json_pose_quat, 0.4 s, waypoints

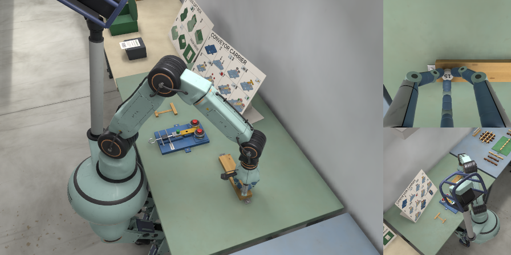R 362 -289 35, 0 0 -100, 50 87 0, 16, tips 0 -15 145, 15 9 146, -14 8 145. Base. Camera -61 -903 1105, 23 66 -72, 94 -33 0
{"arm": {"position": [0.362, -0.289, 0.035], "rotation": [0.002, -0.258, -0.966, 0.000], "gripper": 0.016, "thumb": [0.000, -0.015, 0.145], "index": [0.015, 0.009, 0.146], "middle": [-0.014, 0.008, 0.145]}, "base": [0.000, 0.000, 0.000]}

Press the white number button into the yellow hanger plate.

{"arm": {"position": [0.355, -0.264, 0.081], "rotation": [-0.072, -0.257, -0.962, 0.059], "gripper": 0.018, "thumb": [0.000, 0.010, 0.128], "index": [-0.018, -0.010, 0.119], "middle": [0.018, -0.010, 0.119]}}
